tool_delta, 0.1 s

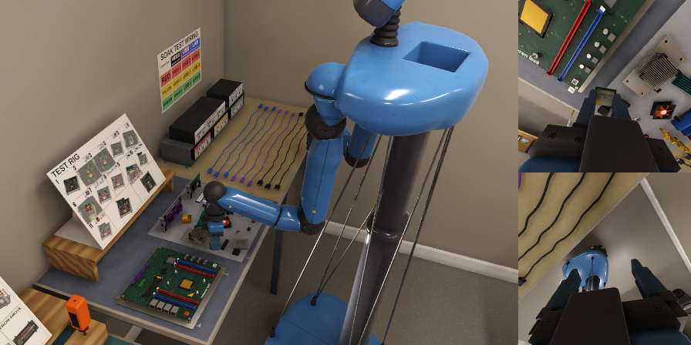R 324 1082 1772, 0 100 0, 77 0 64, 94. L -97 1108 1133, 0 100 2, -15 -2 99, 31. Base. Camera 1178, 3 58 82, 100 -5 0

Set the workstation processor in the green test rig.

R500500500 L540449498502501522498 B500500500
